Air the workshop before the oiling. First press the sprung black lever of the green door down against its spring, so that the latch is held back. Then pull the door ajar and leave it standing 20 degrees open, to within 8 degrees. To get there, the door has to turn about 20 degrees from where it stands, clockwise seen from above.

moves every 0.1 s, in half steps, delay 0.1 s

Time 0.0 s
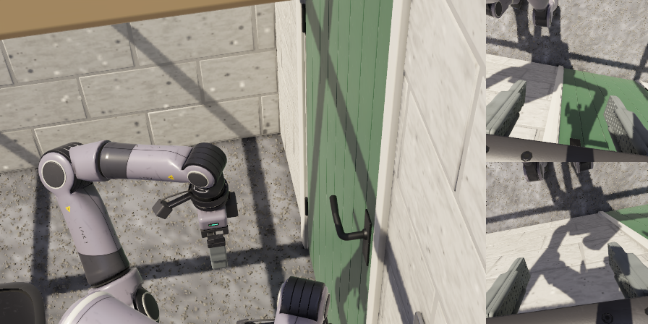C547 R506795411500600500485500599094e484761345 L469804485501600500486500599094e402769505

hold
L505504504499496498500e503508510
L515508510495488496500e509518525
L525514518493480490500e509524529
L535518527491474487500
L539522531490470485500
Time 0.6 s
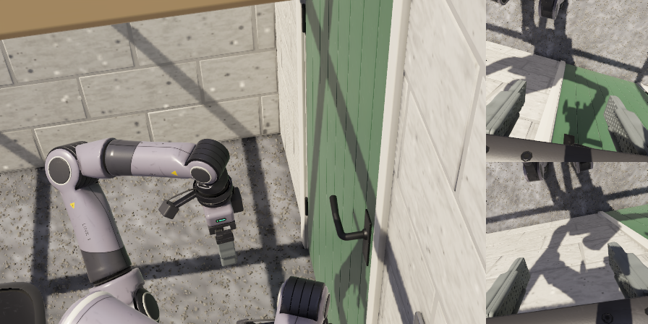C547 R506795411500600500485500599094e484761345 L474807489508600495472507596094e403774510

L541522531489468483500
L541522531487468484500
L542522532488466486500
L542522532490466485500e496512509
L540520533490468485500e495512507
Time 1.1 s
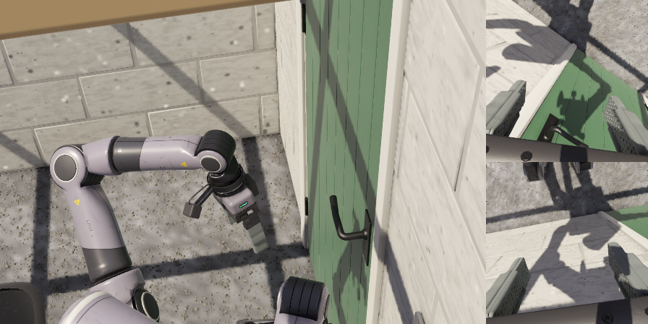C547 R506795411500600500485500599094e484761345 L485813498525596489445523581094e403779515

L540520533490468485500e496516509
L543522534489468483460e498516510
L540520533489468483460e497512508
L540520533489468483460
L540520533488468486500
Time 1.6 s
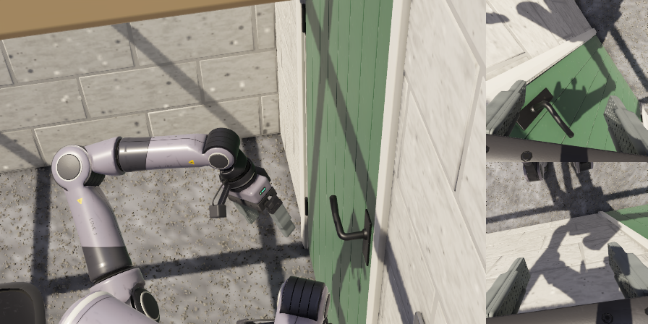C547 R506795411501600500485500599094e484761345 L497819508542590490429540558071e402783517

L541522535488466486476
L541522535490466485500
L538520534490468485500
L539520536489468483500
L542520537489468483500
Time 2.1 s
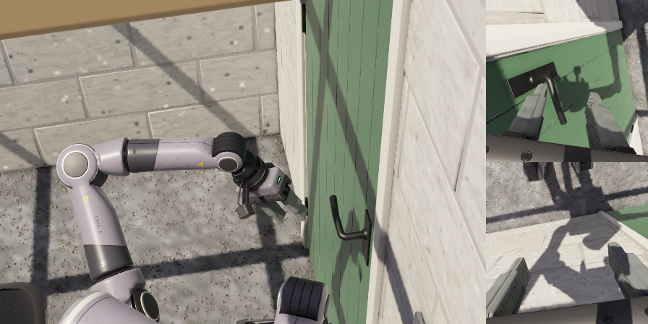C547 R506795411501600500485500599094e484761345 L508825518557582496422556528047e404784519

L539520536490468485500e514488497
L539520536488466486500
L536518535488468486500
L533516532491472487500
L526514527494478488500
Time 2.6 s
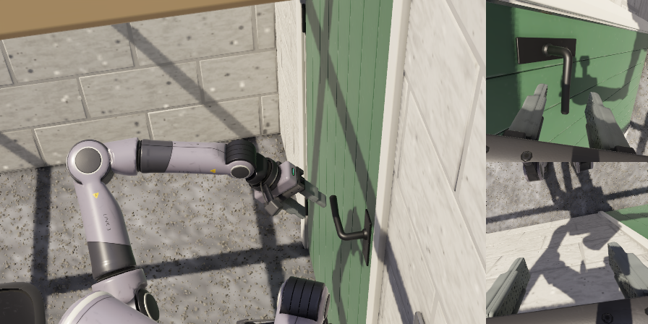C547 R506795411501600500485500599094e484761345 L518830528567574506426568498047e409781518

L519510519495482491500
L513506511497488495500
L507502505
hold
hold
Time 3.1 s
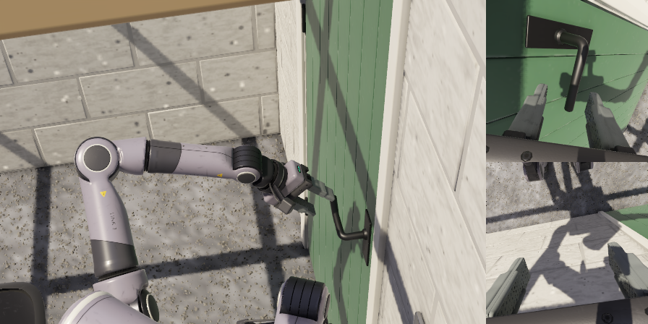C547 R506795411501600500485500599094e484761345 L521832531570571510430571490047e412779518

L500504500
L509518504
L522536511
L532550515
L535556515
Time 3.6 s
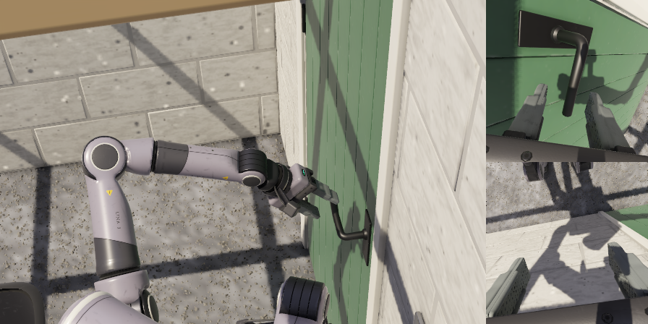C547 R506795411501600500485500599094e484761345 L526839533570571510430571490047e418781520

L536550513
L534542509
L528530506
L519518501500502500460
L509510500500502500460
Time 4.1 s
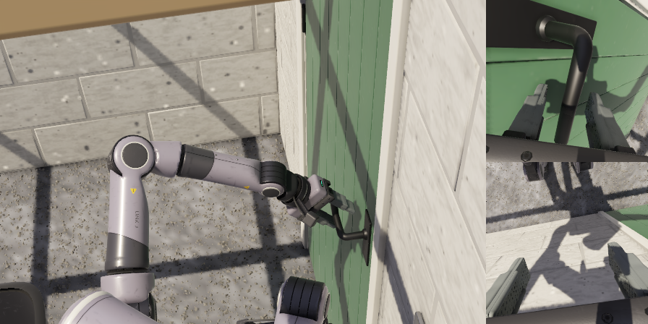C547 R506795411501600500485500599094e484761345 L534849535570571510430571491047e428785523

L503504501500500500460
L501500502499500498460
L501498502500500500480
hold
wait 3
L501504497489500497500
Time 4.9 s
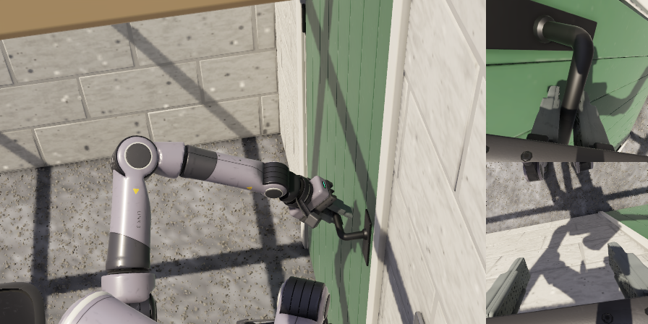C547 R506795411500600500485500599094e484761345 L534850535570571510430570490021e428785523

L502512495478500496500
L503520492469500496500
L503522489466500495500
L504522487463500494500
L504520487463500494500
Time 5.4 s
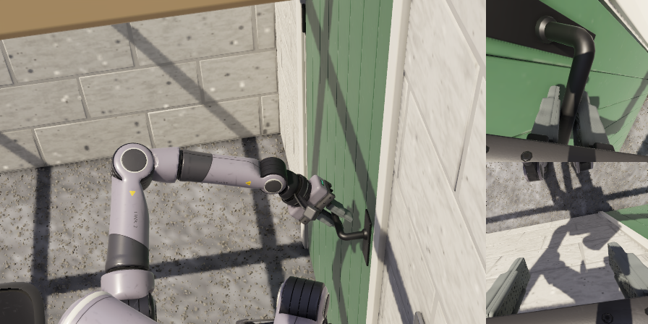C547 R506795411501600500485500599094e484761345 L534854534572569492432568473021e424803531

L505520484463500494500
L506518481463500494500
L506518481463500494500
L506514481466500495500
L505510484476500497500
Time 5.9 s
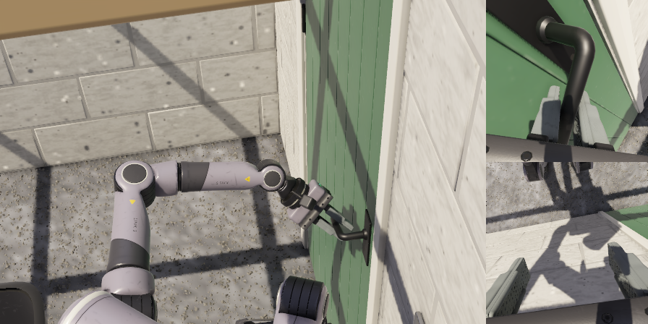C547 R505795411501600500485500599094e484761345 L534859530576558470435558450021e423816533

L504506487483500498500
L495504491490502498500
L486502494
L471500492498506501500
L460502492498508501500
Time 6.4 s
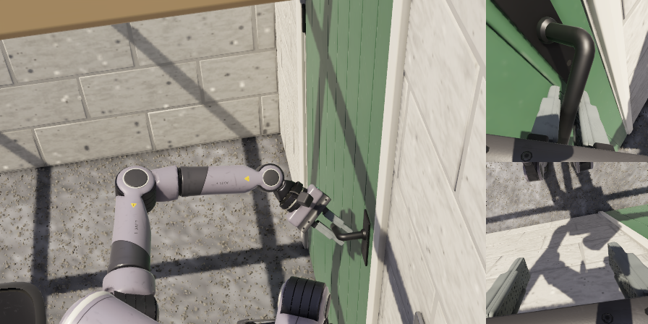C547 R506795411500600500485500599094e484761345 L533860528576553463436554446021e420825533

L445502490498510501500
L433502492498512501500
L427502495498512501500
L427500498501512502500
L430498505512512501500
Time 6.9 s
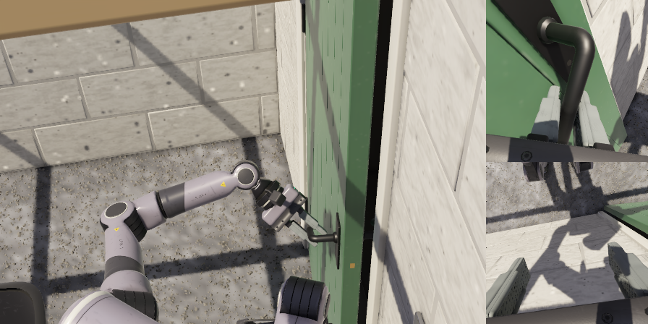C547 R506795411500600500485500599094e484761345 L516860528572553456431554452021e409847527

L432494513523512501500
L432492517530512500500
L431490520530512500500
L431490520529512499500
L433490524530512498500e471510484
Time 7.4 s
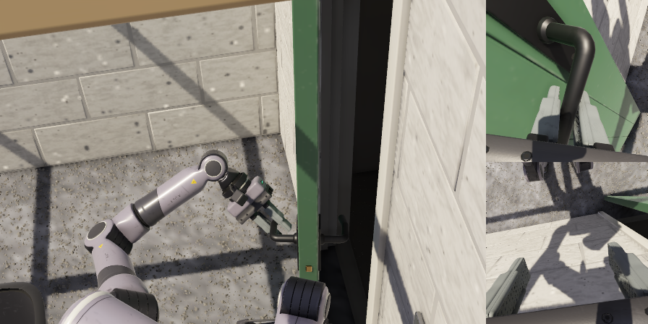C547 R506795411500600500485500599094e484761345 L496857532568563461427563474021e401853522

L438488524529512496500e472508485
L444488523529510496500
L455488521529508496500
L465488520531506495500
L477486517531504495500
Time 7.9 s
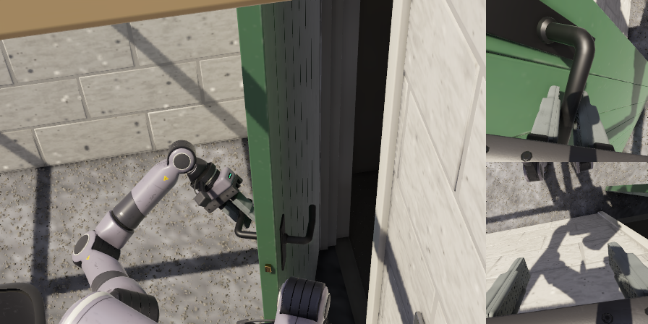C547 R506795411500600500485500599094e484761345 L481852538567569474428570500021e395855518

L487488514529502494500
L496494509516502496500
L500498504506502499500
hold
hold
L502498504504502500527
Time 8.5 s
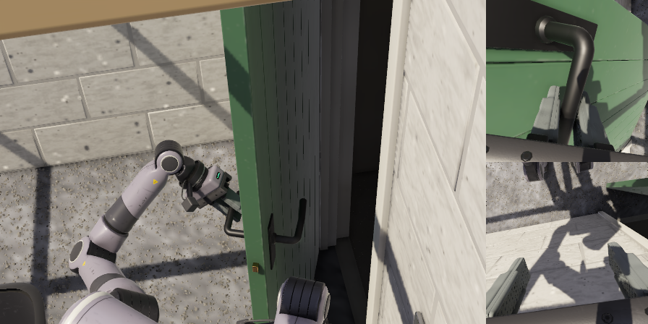C547 R506795411501600500485500599094e484761345 L477850540568571483430570512021e394856517

hold
hold
hold
hold
L502500499502500499500
L494492501
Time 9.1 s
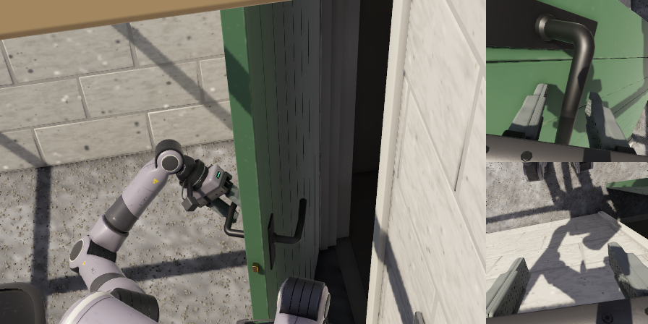C547 R506795411500600500485500599094e484761345 L478850540569571484430571513048e394856517

L478478505
L466468518
L460466535
L467480558500500500540
L484506585500500500540
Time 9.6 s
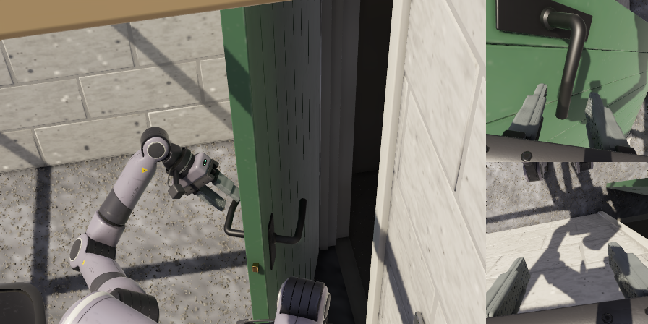C547 R506795411500600500485500599094e484761345 L469843548569571484431571513048e395853519

L499526598500500500540
L510536592500500500540
L510530567502500499524
L505516531
hold
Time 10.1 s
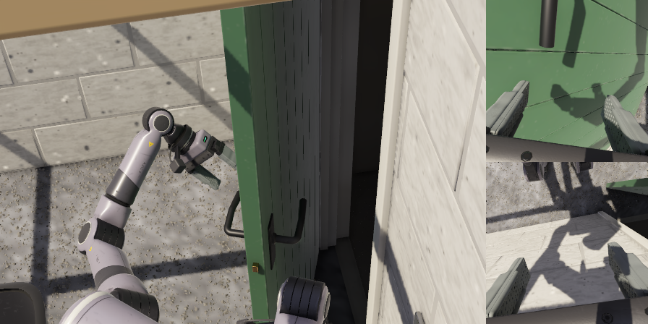C547 R506795411501600500485500599094e484761345 L470850567569570483431571514088e400848524

L502500499501498502500
hold
hold
hold
hold
